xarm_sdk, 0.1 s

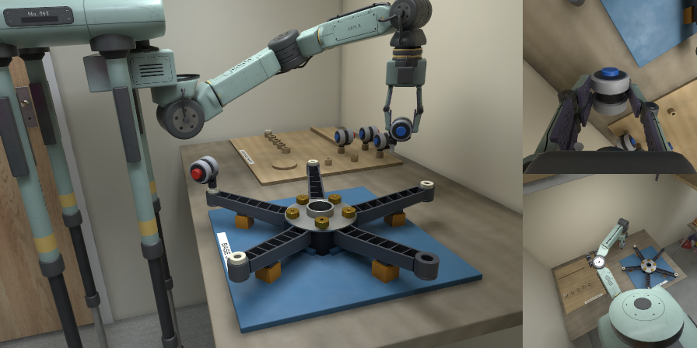R 735 -271 192, 0 1 -100, -81 59 0, 49. Base. Camera 181 -1066 419, 23 91 -35, 96 -26 -6
arm.set_servo_cartesian([734.9, -271.2, 191.8, 179.8, 0.3, -126.1])
arm.set_gripper_position(346)
base.move(0.0, 0.0, 0.0)

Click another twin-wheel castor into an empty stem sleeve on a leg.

arm.set_servo_cartesian([730.6, -332.7, 199.4, 180.3, -0.2, -111.6])
arm.set_gripper_position(281)
